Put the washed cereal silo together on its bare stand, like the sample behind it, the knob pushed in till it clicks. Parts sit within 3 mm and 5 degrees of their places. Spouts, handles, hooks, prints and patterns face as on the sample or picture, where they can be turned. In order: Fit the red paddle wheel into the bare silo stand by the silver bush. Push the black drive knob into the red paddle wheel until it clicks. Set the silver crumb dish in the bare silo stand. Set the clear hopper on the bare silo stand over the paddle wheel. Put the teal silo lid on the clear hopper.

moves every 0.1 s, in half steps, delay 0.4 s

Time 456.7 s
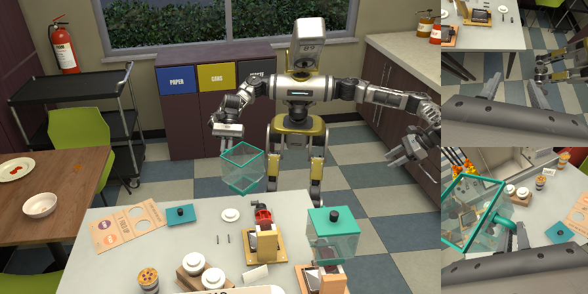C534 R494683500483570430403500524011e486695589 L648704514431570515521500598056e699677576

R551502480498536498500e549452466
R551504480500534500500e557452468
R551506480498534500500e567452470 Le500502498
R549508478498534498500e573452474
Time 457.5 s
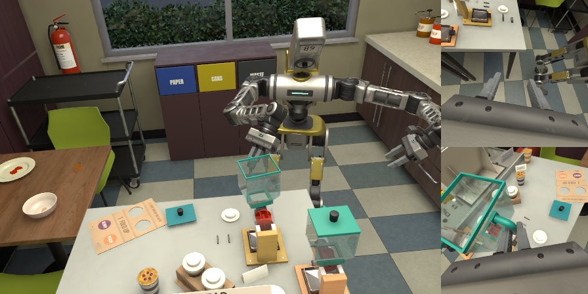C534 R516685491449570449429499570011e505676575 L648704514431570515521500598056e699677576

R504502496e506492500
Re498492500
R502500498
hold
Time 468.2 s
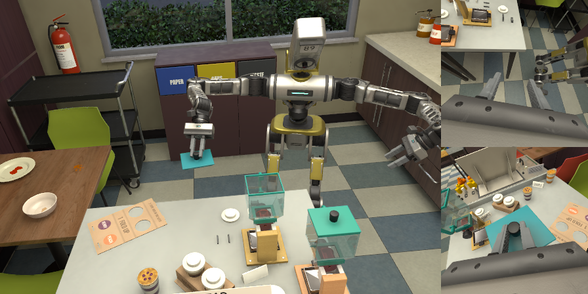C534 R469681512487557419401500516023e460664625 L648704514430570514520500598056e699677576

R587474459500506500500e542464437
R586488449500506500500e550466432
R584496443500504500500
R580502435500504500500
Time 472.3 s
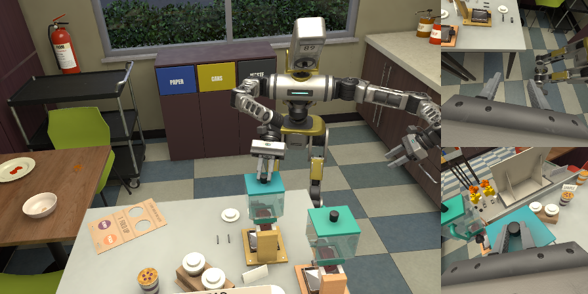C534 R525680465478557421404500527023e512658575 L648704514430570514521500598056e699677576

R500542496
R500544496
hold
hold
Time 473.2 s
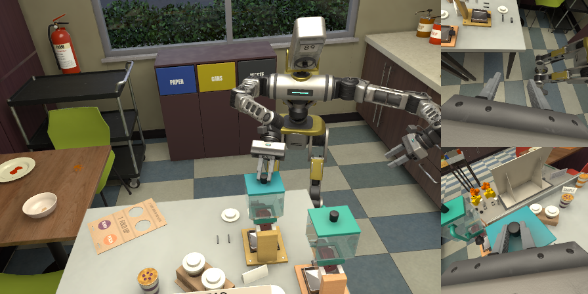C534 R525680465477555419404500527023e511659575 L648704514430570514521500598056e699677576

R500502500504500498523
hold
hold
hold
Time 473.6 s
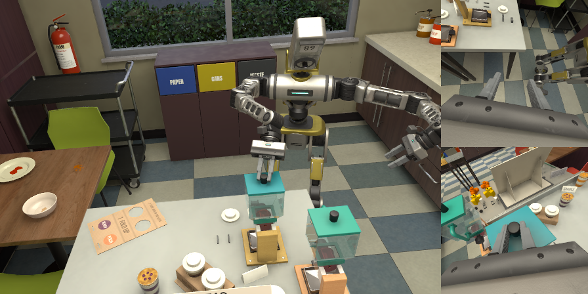C534 R525680465477556420404500527023e511659575 L648704514430570514520500598056e699677576

hold
hold
R502496506
R504490514
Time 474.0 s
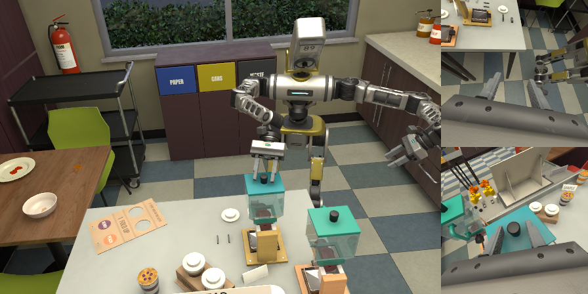C534 R524680465478557421404500527046e511658575 L648704514430570514521500598056e699677576

R505480526
R509472536
R513460544
R514448548502500500510e477460525
R511434546
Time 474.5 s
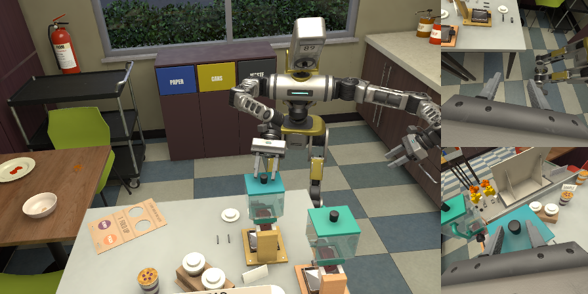C534 R525678467478557421404500527046e510657576 L648704514430570515521500598056e699677576

R511424540
R511422530
R507426522
R504444514
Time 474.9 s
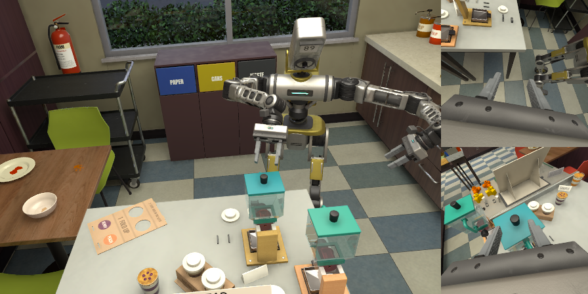C534 R528668477478558421404500527056e504651580 L648704514430570515521500598056e699677576

R502466506
R500484502
hold
hold
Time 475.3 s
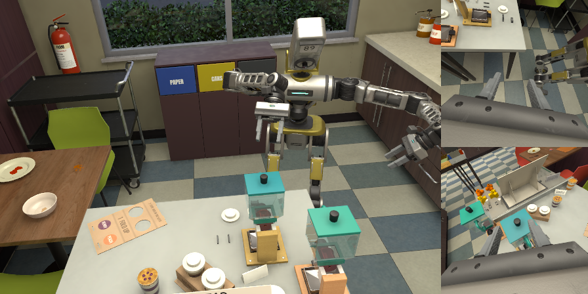C534 R530652483478558422404500527056e504643584 L648704514430570515521500598056e699677576

hold
hold
hold
hold
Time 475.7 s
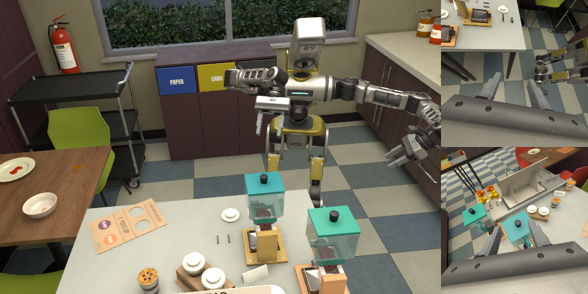C534 R530649483478558422404500527056e506641584 L648704514430570515521500598056e699677576

hold
hold
hold
hold
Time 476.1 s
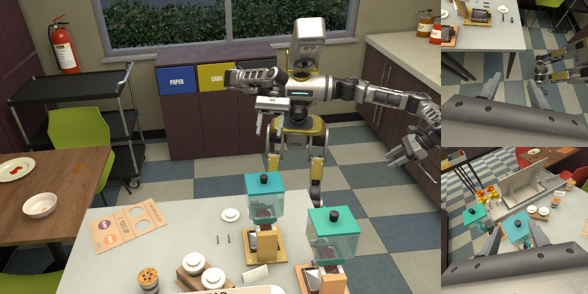C534 R530649483478558422404500527056e506641584 L648704514430570515521500598056e699677576

hold
hold
hold
hold
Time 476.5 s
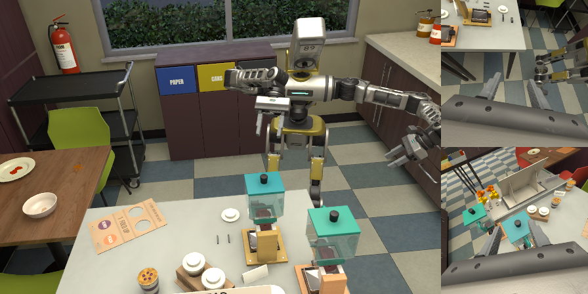C534 R530649483478558422404500527056e506641584 L648704514430570515521500598056e699677576

done
